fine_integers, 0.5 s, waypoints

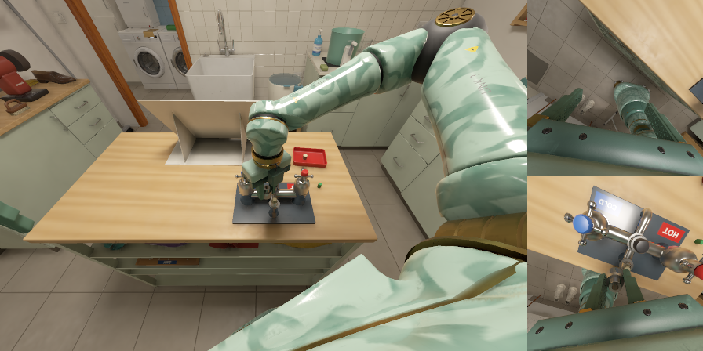R 388 -175 142, 0 0 -100, 13 -99 0, 29. L 413 302 281, 0 0 -100, 0 -100 0, 110. Base. Head -27 48. Camera 131 -36 535, 59 -30 -75, -45 -89 0
38758,-17477,14236,-31302,-2004,10,2867,41301,30246,28109,-31409,-9,20,11000,0,0,0,-4700,8419

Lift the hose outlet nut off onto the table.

42212,-5809,14143,-31305,-1845,27,0,41322,30324,28062,-31417,-8,16,11000,-1,17,-1,-4640,8423
